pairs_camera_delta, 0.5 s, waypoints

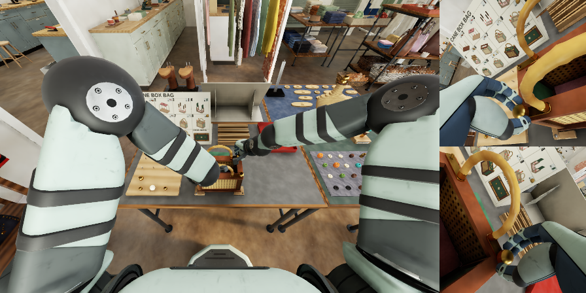R 89 42 654, 1 64 77, -32 -72 61, 19, tips 12 25 104, 21 57 105, 6 57 105, -8 34 51. L -94 112 596, 0 64 77, 48 68 -56, 20, tips 14 -24 104, 20 -56 105, 5 -56 105, -8 -34 51. Base. Head 0 50. Camera 679, 0 -64 -77

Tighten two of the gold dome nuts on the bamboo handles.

R: position x=+1 y=+0 z=+0 rotation rx=-0.3 ry=-6.2 rz=-7.3 grip=-19 thumb thumb_x=+3 thumb_y=+17 thumb_z=-6 index index_x=-2 index_y=-10 index_z=-3 middle middle_x=+0 middle_y=-8 middle_z=-3 ring ring_x=+0 ring_y=-1 ring_z=+2 | L: position x=+1 y=+0 z=+1 rotation rx=-0.1 ry=-6.3 rz=-7.5 grip=-20 thumb thumb_x=+1 thumb_y=-20 thumb_z=-6 index index_x=-1 index_y=+9 index_z=-2 middle middle_x=+0 middle_y=+9 middle_z=-3 ring ring_x=+0 ring_y=+1 ring_z=+1 | base forward=+0 left=+0 turn_left=+0.0 | head pan=+0.1 tilt=+0.0
